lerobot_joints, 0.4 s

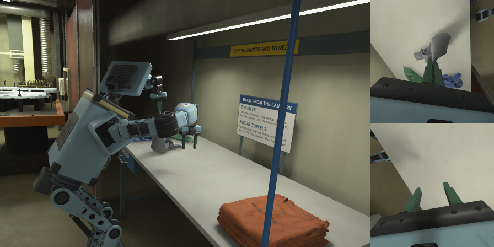R joints 151 63 -109 109 -75 94 -36, 469 -346 994, 1 0 -100, 98 -17 1, 55. L joints 157 32 -98 94 -67 96 120, 508 150 1128, 18 1 -98, -83 53 -14, 3. Torso joints 359. Base. Camera -255 -1517 1404, 50 84 -20, 87 -50 6
{"right_j1.pos": 151.1, "right_j2.pos": 63.4, "right_j3.pos": -108.5, "right_j4.pos": 109.1, "right_j5.pos": -74.8, "right_j6.pos": 94.1, "right_j7.pos": -35.9, "right_grip.pos": 50, "left_j1.pos": 157.5, "left_j2.pos": 32.1, "left_j3.pos": -97.8, "left_j4.pos": 94.4, "left_j5.pos": -67.2, "left_j6.pos": 95.5, "left_j7.pos": 119.6, "left_grip.pos": 3, "t1.pos": 359.0, "forward.pos": 0.0, "left.pos": 0.0, "turn_left.pos": 0.0}

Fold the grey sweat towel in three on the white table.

{"right_j1.pos": 151.1, "right_j2.pos": 63.4, "right_j3.pos": -108.6, "right_j4.pos": 109.1, "right_j5.pos": -74.9, "right_j6.pos": 94.0, "right_j7.pos": -35.9, "right_grip.pos": 50, "left_j1.pos": 158.9, "left_j2.pos": 31.1, "left_j3.pos": -96.5, "left_j4.pos": 96.5, "left_j5.pos": -65.0, "left_j6.pos": 95.8, "left_j7.pos": 125.3, "left_grip.pos": 2, "t1.pos": 359.0, "forward.pos": -0.2, "left.pos": 0.1, "turn_left.pos": 0.0}
